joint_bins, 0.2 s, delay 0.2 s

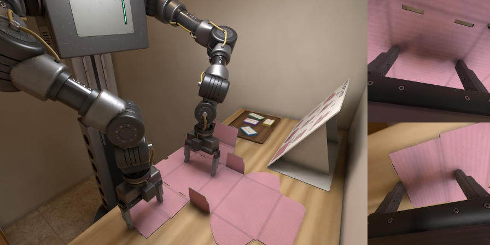R joints 73 15 -122 72 -48 -4 -34, 516 -172 14, 0 4 -100, -6 100 4, 97. L joints 65 13 -107 72 -52 -12 61, 498 80 16, 1 -17 -98, 100 7 0, 110. Torso joints 930. Base. Camera 887 -366 488, -65 62 -45, 70 71 -3

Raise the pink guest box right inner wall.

131 129 130 134 125 127 131 223 128 128 128 128 128 128 128 255 128 128 128 128
